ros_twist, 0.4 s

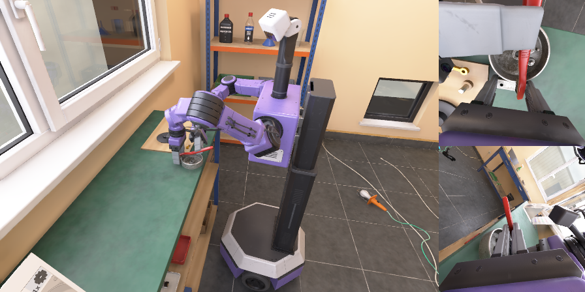R 348 177 889, -32 93 -17, 29 27 92, 8. L 436 197 844, 0 0 -100, -11 99 0, 57. Base. Camera 19 1017 1528, 22 -79 -57, -96 -28 2

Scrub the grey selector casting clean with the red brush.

right_twist: {linear: {x: -0.043, y: -0.006, z: 0.006}, angular: {x: 0.02, y: 0.01, z: 0.03}}
right_gripper: {position: 0.000}
left_twist: {linear: {x: 0.000, y: 0.000, z: 0.000}, angular: {x: 0.00, y: 0.00, z: 0.00}}
left_gripper: {position: 0.047}
cmd_vel: {linear: {x: 0.000, y: 0.000}, angular: {z: 0.000}}
